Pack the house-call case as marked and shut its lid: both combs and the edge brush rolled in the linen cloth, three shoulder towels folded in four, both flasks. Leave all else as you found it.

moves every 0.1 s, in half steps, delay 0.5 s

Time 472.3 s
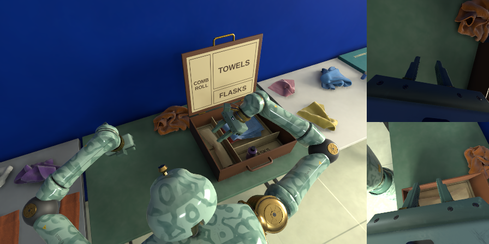C549 R526678383435575486466488593040e617661351 L432691378507592538594481529037e383661305

B503500500
B507500500
B511500501
B515500501
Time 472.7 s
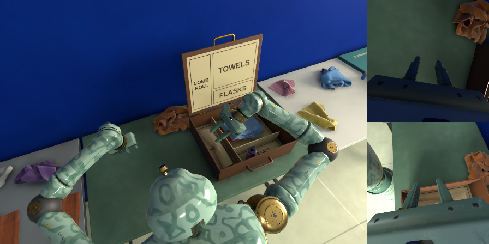C549 R524678382434574485463486592040e616660352 L433692380507592538593480530037e384662307

B517500501
B517500500
B516500500
B513500501
B508500501
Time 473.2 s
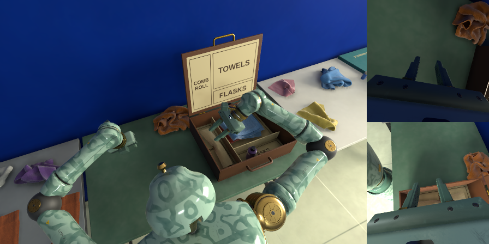C549 R523677385434574485463486592040e615660354 L432692382507592539593480530037e382662309

hold
hold
hold
hold
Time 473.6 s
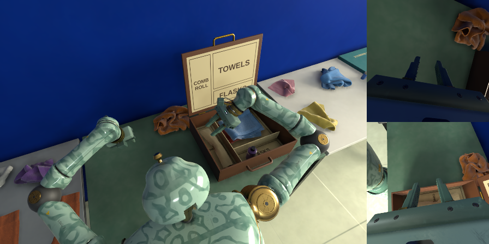C549 R520678392435574485463486592040e612660361 L429692389507592538593480530037e380662315

hold
hold
L507504509
L512512524500500500497
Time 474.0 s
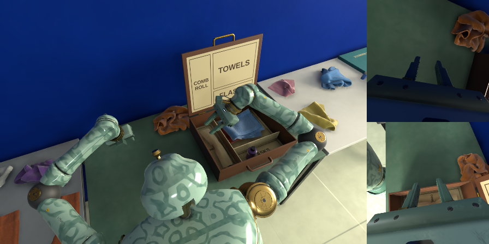C549 R519677393435574485463486592040e611660363 L428692390507592539593480530037e379662317

L518520539
L523524548500500500500
L526528553
L528526555500500500500
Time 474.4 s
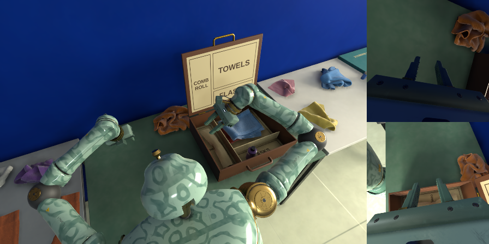C549 R519677393435574485463486592040e611660363 L428692390507592539593480530037e379662317

L528528555
L528528555500500498500
L526526555
L526526555500500500497
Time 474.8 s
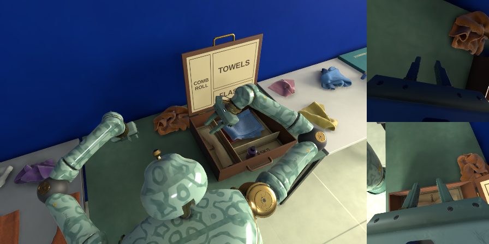C549 R519677393435574485463486592040e612660363 L432696398507592538593481530034e384664323

L528526555
L528528555500500500500
L526528555
L526526553
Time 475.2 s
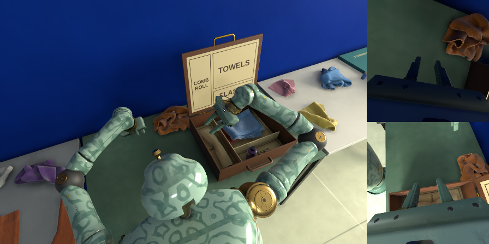C549 R519677393435574485463486592040e612660363 L437702410508593537593480530034e394667332

L521520544
L515514531500500500500
L508506515
hold
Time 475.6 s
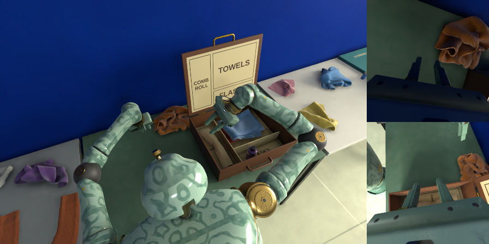C549 R519677393435574485463486592040e612660363 L443708422508593536593481530031e406670339

L500498500
hold
L500500500
L501506504502504502500
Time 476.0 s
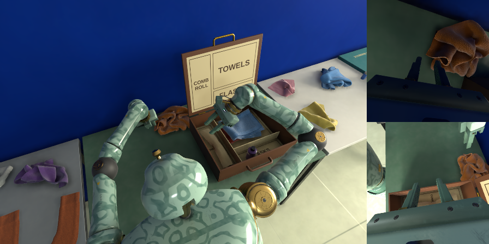C549 R519677393435574485463486592040e611660363 L447713432508593535593481530031e420671344

L503512507501508504500
L504520511503514507500
L506526515503518509500
L508526515502520511500
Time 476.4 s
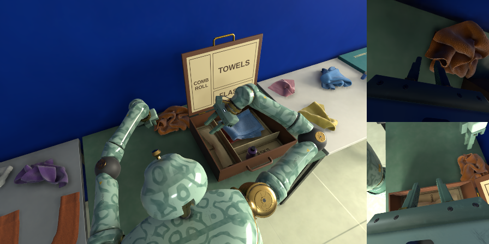C549 R519677393435574485463486592040e612660363 L448713432508593535593481530031e421671345

L506524511502520511500
L505522507503518509500
L503520507503512507500
L503520505501506504500
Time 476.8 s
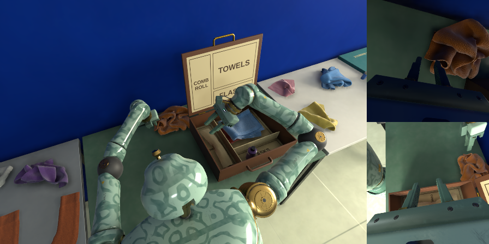C549 R519677393435574485463486592040e612660363 L448716434508593536595483524031e424673345

L504518503
L502514500
L502512500
L502510500
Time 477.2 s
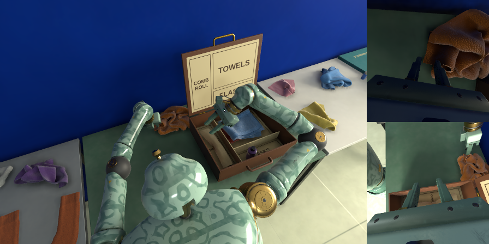C549 R519677393435574485463486592040e612660363 L449722437506593536599489510031e431674346

L500508498
L500504498500500500497
hold
hold
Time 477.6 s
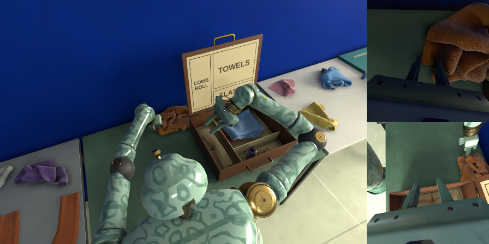C549 R519677393435574485463486592040e612660363 L450726438506593536599491507031e434676346

hold
hold
hold
L500500500
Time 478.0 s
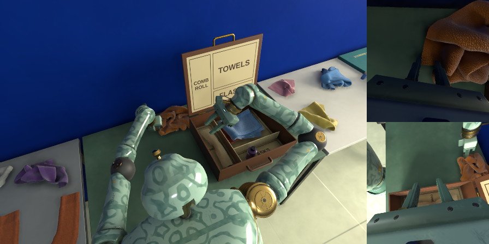C549 R519677393435574485463486592040e612660363 L450728438506593537599491507027e434677346

L500502500
L500502498
hold
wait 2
L500502500500500500497
